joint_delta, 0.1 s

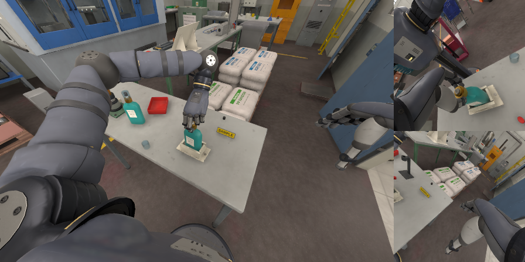R joints 87 56 -48 134 -99 99 -116, 416 -176 1156, 3 9 -100, 98 17 5, 96, tips 15 -12 123, 21 106 124, 4 106 125, -13 107 122, -28 104 102. L joints 103 37 -102 89 131 -108 -124, 447 194 1033, 0 -1 -100, 100 3 0, 24, tips 15 -28 124, 24 -65 125, 6 -67 125, -10 -43 56, -22 -42 51. Torso joints 686. Camera 123 32 1396, 61 27 -74, 40 -92 0

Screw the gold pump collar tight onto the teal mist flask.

R498501500502499499501500 L561437416528447467268485t503472490i497515495m500513495r500500500l500500500 T502
